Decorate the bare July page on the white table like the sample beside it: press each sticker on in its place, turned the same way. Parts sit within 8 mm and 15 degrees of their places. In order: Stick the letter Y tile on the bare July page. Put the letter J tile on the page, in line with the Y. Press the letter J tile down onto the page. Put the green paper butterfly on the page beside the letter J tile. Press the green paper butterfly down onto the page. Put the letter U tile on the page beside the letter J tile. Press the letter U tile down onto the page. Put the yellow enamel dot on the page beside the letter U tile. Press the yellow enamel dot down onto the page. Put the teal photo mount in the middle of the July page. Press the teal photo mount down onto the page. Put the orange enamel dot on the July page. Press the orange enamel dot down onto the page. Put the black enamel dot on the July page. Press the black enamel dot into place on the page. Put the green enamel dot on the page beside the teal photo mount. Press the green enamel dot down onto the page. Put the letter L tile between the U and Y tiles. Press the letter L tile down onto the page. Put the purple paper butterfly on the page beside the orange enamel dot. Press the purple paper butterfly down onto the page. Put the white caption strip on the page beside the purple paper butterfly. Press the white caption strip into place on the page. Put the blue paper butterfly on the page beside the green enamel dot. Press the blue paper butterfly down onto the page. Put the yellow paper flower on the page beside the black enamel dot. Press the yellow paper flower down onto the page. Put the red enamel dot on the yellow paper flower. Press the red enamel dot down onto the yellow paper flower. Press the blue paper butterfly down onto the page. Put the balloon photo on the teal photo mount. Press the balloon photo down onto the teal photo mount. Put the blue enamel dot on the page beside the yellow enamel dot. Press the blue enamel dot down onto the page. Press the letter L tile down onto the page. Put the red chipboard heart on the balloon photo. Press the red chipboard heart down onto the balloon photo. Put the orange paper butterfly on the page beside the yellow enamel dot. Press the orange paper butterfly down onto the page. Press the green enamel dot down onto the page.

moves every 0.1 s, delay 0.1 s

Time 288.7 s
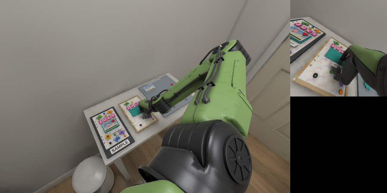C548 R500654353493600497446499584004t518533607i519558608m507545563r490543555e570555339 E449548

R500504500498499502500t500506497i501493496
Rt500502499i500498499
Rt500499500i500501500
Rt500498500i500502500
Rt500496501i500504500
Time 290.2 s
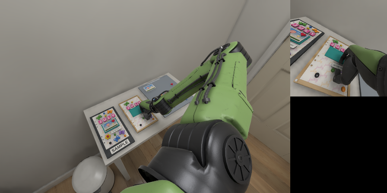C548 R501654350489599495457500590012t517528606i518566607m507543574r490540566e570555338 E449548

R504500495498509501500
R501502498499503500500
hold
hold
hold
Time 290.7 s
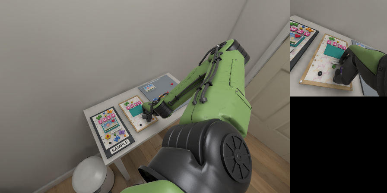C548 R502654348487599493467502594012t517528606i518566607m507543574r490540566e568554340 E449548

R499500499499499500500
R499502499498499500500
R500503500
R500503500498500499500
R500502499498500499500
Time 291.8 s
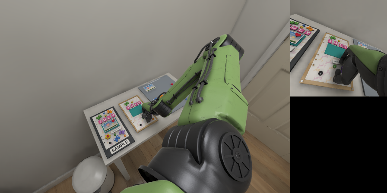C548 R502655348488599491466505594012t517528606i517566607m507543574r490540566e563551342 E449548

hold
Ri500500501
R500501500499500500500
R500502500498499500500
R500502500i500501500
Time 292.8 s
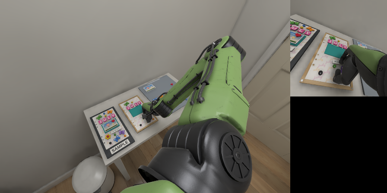C548 R502655348488599491466504594012t517528606i517566608m507543574r490540566e565552341 E449548

R500501500
R500503500499499500500i500500499
hold
hold
R500500500i500500501
R500498500501501500500
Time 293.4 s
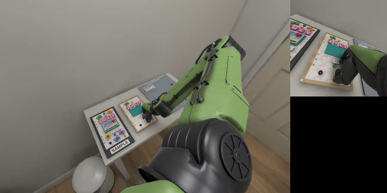C548 R502656348488599490465505594012t517528606i517566607m507543574r490540566e565552341 E449548

hold
hold
R499501500
R499503500499499500500
hold
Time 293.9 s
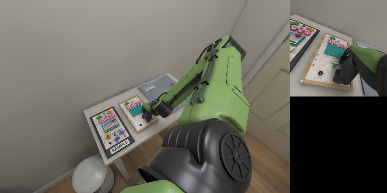C548 R502655348488599491466505594012t517528606i518566607m507543574r490540566e565552342 E449548

hold
R501499499501500500500
R501497499502501500500
R500496500
R499497501501500500500
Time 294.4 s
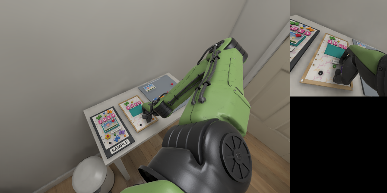C548 R502654348488599492466503594012t517528606i517566608m507543574r490540566e566553341 E449548

R496499508
R494501515499499500500
R495503512498499500500
R498504504498500499500
R500504499498500499500
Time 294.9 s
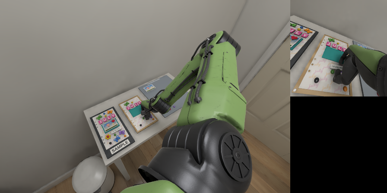C548 R501655352488599490465505594012t517528606i517566608m507543574r490540566e561549343 E449548

R500503498499500499500
R500501498500500500500
R501501498
R501501498500499501500
hold
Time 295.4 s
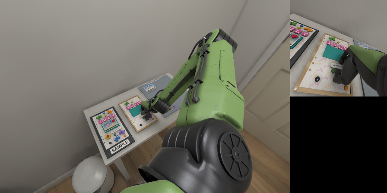C548 R501656352488599489465506593012t517528606i518566608m507543574r490540566e559548344 E449548

hold
hold
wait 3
R501501499
R501501498
Ri499499501
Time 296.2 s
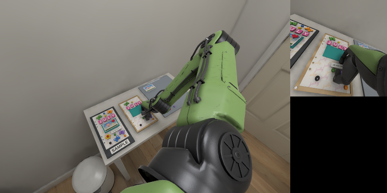C548 R501656352488599489464506593012t517528606i518566608m507543574r490540566e560549344 E449548

hold
R500500500
hold
hold
Ri500500499
R500500499
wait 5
R500500499
hold
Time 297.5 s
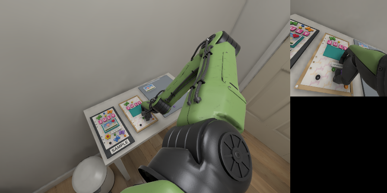C548 R501656351488599489464506593012t517528606i517566607m507543574r490540566e560549344 E449548

hold
hold
R499500501
R499500502500501500500
R499497501502501500500
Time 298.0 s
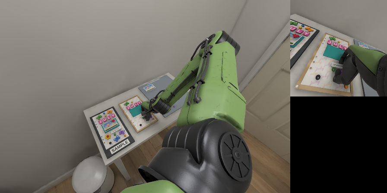C548 R501656351488599489465506593012t517528606i517566607m507543574r490540566e560549344 E449548

R500494499503501501500
R504494492503502501500
R506496486502502500500
R505499490
R502501497
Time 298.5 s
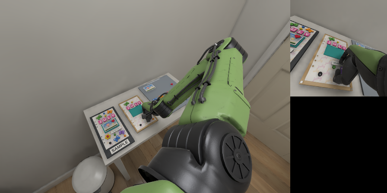C548 R502654348487599493467502594012t517528606i517566607m507543574r490540566e566553341 E449548

R500501500500499500500
hold
hold
hold
hold
R497500504501494499500t500501500i500499500
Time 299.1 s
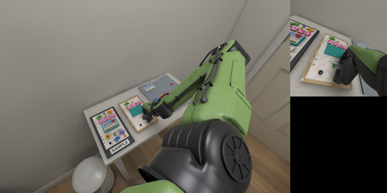C548 R503654348488599493466502594012t517528606i517566607m507543574r490540566e569554339 E449548

R494500508503487498500t501504499i501496499m500500499r500500499
R493500510504485498500t500501500i500499500m500500501r500499500
R493500509503485498500t500504499i500496499m500500499r500500499
R495503505500489500500t500499501i500501501m500500501r500500501
R498506502497494503500
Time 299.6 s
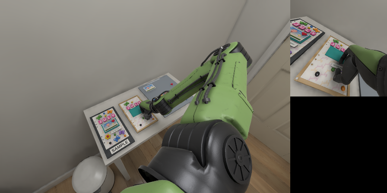C548 R500654352492600496446499584007t517531605i518562607m507543573r490540565e570555338 E449548

R500505500497498503500
R501503500498499502500
hold
Ri499501500
hold
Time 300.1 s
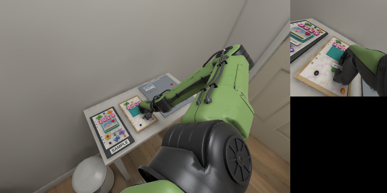C548 R500656352489599492443500582009t518529606i518564607m507543574r490540566e572557337 E449548

Rt500504500i500497501
Rt500505500i500496501
hold
Ri501495500
Rt500502500i501495500
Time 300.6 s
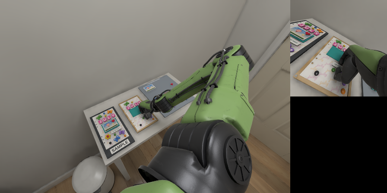C548 R500656352489599492443500582003t518534607i518560608m507543574r490540566e572557337 E449548

Rt500498499i500499499
Rt500501498i500497498m500500498r500500498
Rm500500497r500500497
Rt500503499i500496499m500500497r500500497
R500497499502502498500t500503499i501495499m500500497r500500497
R500494500504503497500t500504498i501494498m500500497r500500497
R499495501t500506497i501494497m500500497
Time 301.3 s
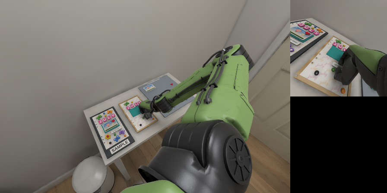C548 R500656352490599493444500583003t518533606i518559608m507543571r490540563e571556337 E449548

R499498502i501493497m500500497r500501498
R500501501499499500500t501507497m500500497r500501498
R500502501498499501500t501506497i501494497
Rt500502499i500498499m500500501r500499500
R500500500t500499500i500501500m500500502r500499501
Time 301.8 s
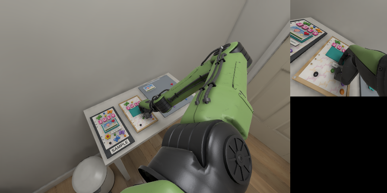C548 R500655353491599494444500583003t518533606i518559608m507543566r490541559e570555338 E449548

Rt500497501i500503500
Rt500496501i500504500r500500501
Rt500498500i499504500m500500503r500500503
Rm500500504r500500504
Rm500500505r500500504
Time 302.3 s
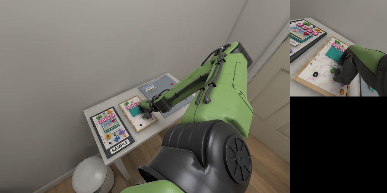C548 R500655353490599494444500583009t517530607i518563608m507543570r490540562e570555338 E449548

Rr500500503
R500498499501501499500
R500497499502502499500t500498500i500502500
R503497496501507500500
R505497492499513501500m499500501
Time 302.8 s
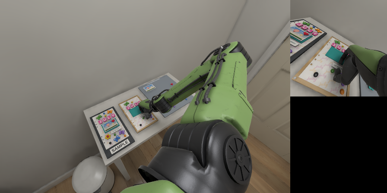C548 R500655352491599495446499584010t517529607i517565608m507543573r490540566e570555338 E449548

R506498490497516502500
R506499491496515502500
R504501495497509501500
hold
hold
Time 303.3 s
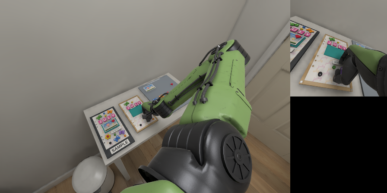C548 R502654348487599493467502594012t517528607i518566608m506543574r490540566e568554340 E449548

R500500500
hold
hold
R500501500
R501502501499499500500
R501504501498499499500
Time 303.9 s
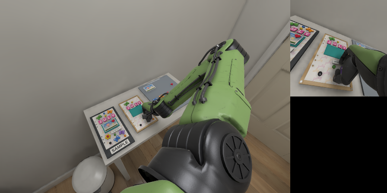C548 R502654349487599493466503594012t517528607i518566608m506543574r490540566e568554340 E449548

R500504500497499499500
hold
hold
hold
hold
R501500499500500500500i499501502
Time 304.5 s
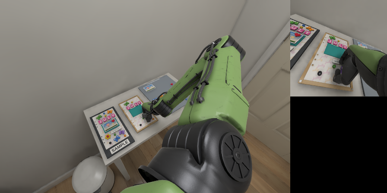C548 R502655349488599491466505594011t517528607i518565607m506543574r490540566e564552342 E449548

R501498499501501500500
R501498500501501500500
R500499500
R500501500499499500500
R500503500498499500500i500500499
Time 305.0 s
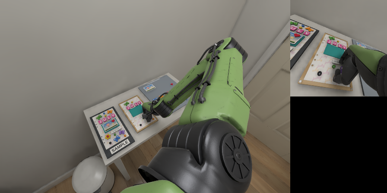C548 R502655349488599492466503594012t517528607i517566609m506543574r490540566e566553341 E449548

hold
hold
R500500499500500500500
R500498499501500500500
Ri500500501
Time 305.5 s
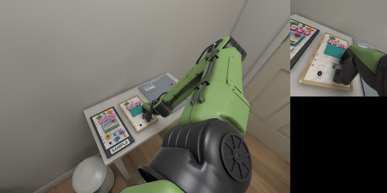C548 R502655349488599491466504594012t517528607i517566607m506543574r490540566e566552341 E449548

hold
R500501500
R500503500498500499500
hold
R500501500
